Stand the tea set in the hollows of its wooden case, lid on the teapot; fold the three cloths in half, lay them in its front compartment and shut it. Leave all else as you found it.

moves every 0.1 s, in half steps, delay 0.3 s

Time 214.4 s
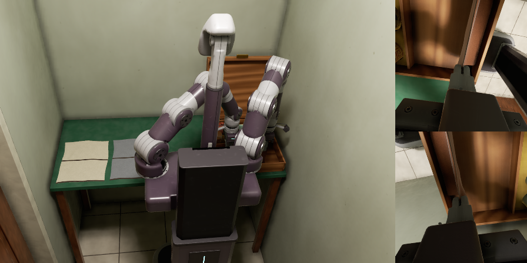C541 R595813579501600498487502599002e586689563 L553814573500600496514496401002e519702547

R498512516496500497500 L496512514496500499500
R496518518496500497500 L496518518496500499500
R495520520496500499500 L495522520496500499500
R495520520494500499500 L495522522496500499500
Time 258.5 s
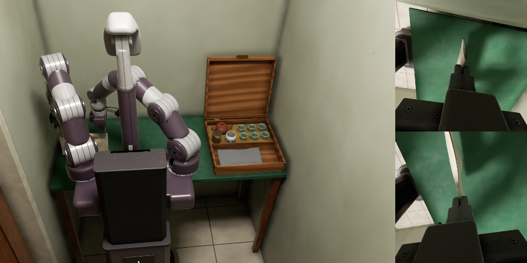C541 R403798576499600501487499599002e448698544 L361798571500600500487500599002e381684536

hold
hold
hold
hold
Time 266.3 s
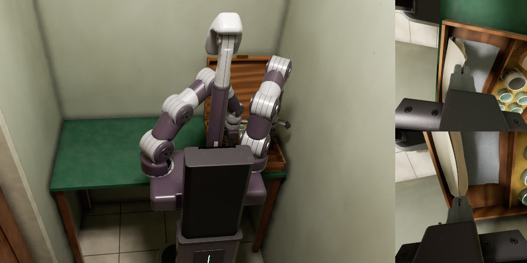C541 R595808580500600498487502599002e585686557 L553809573500600497487503599002e519697545

hold
L498498498
hold
hold
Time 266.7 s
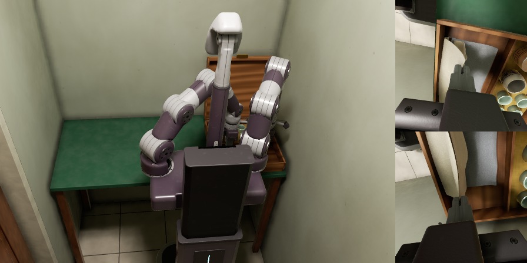C541 R595810582501600498487502599002e585688560 L553811575500600496487504599002e520700548

L496498499
R496496497
L496498497
hold
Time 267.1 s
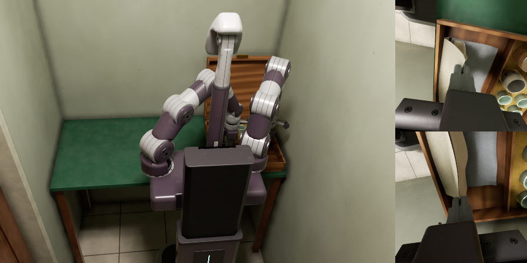C541 R595810582501600498487502599002e585688560 L553811575500600496487504599002e520700548

hold
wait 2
R498494498 L498496498
R499490496 L499490496
R499484494502500500500 L499482494502500500500
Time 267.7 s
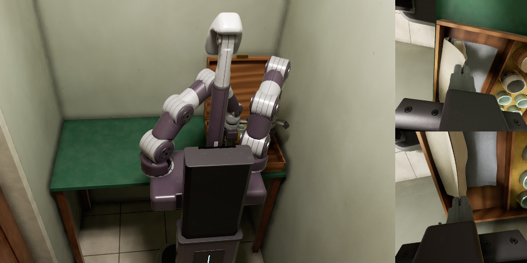C541 R595810582501600498487502599002e585688560 L553811575500600496487504599002e519699548

R499478492 L499476494504500501500
R499470492502498500500 L499472492
R499468490504498501500 L499470490504500499500
R500472484 L500472484
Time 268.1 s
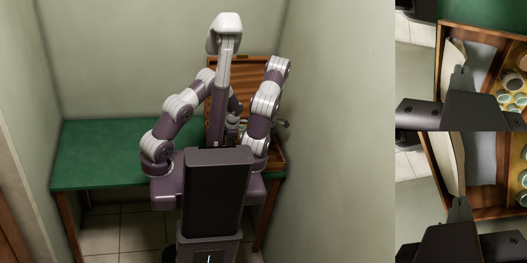C541 R595808581501600499487501599002e584687558 L553809575500600497487503599002e519698547

R503478476 L501476476502500500500
R504486470 L502484470
R504492468 L502492468
R502496470 L502498468
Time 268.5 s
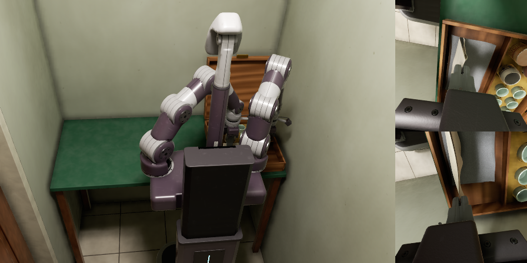C541 R595803579500600501486499599002e583682553 L553804573501600499487501599002e517694543

R501498474 L502498472
R501498480 L501498480
R500498486 L500498488
R499500494 L499500494
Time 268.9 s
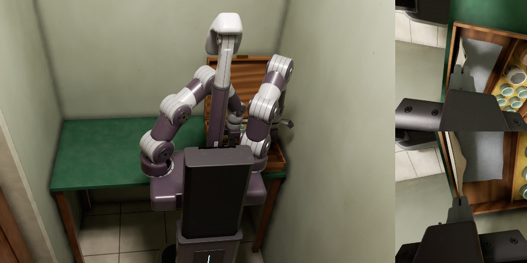C541 R596801573500600501486499599002e583680548 L554802566500600499487501599002e517691540

R498504498 L498504498
R500508498 L498508498
R500512498 L498512498
R498516500 L498516500
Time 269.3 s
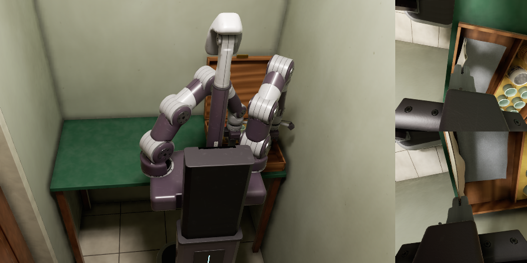C541 R596801571500600501486499599002e583679547 L554802564500600499487501599002e518691538

R498518502 L498518502
R497514508502500498500 L497516508
R496510514 L496510516
R495506520 L493506519
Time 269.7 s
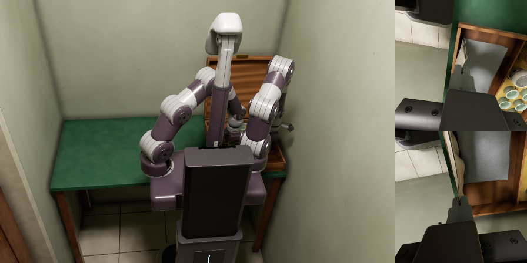C541 R596804571500600500486500599002e585681549 L554805564500600499487501599002e519692539

R495506520 L493506519
R495504520500500500500 L495506520
R495506520 L495506520
R496508518498500500500 L496508518500500500500
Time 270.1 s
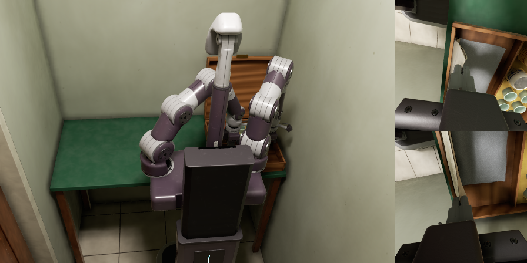C541 R596807574501600501486499599002e585684553 L554807568500600499487501599002e519694541

R496508516 L496510516498500500500
R496508516498500500500 L496510516
R496510516498500500500 L496510516498500500500
R496510514498500500500 L496508514498500500500
